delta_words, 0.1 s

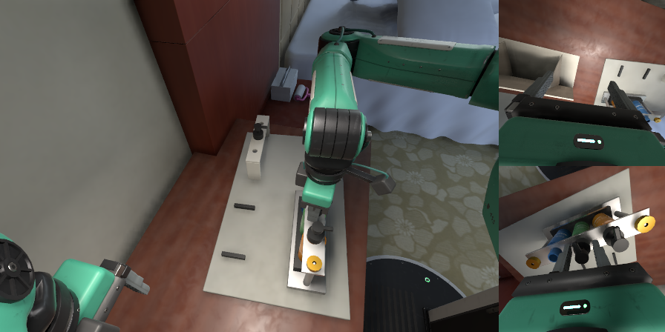R 105 466 261, 1 100 -1, -38 0 -92, 42. L -191 352 25, 0 100 0, 26 0 97, 110. Camera 1414, -6 78 63, 100 7 0

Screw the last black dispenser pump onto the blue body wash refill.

R left 1 up 25 away 1 tipaway 0 L right 0
